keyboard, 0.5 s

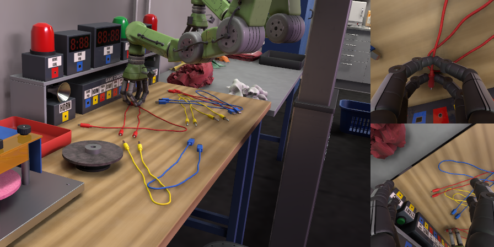R 69 272 1834, 0 100 0, 62 0 -78, 126, tips 18 -74 147, 18 74 147, -18 74 147, -18 -74 147. L -151 447 1510, 1 100 -1, -66 0 -75, 0, tips 19 7 144, 18 -5 143, -18 -12 146, -18 10 146. Base. Camera 461, 3 32 95, 100 -9 0

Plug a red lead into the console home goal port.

L> a3 r33 w6 i1 q11 j1 thumb 0 -1 0 index 0 1 -1 middle 0 2 -1 ring 0 -2 -1
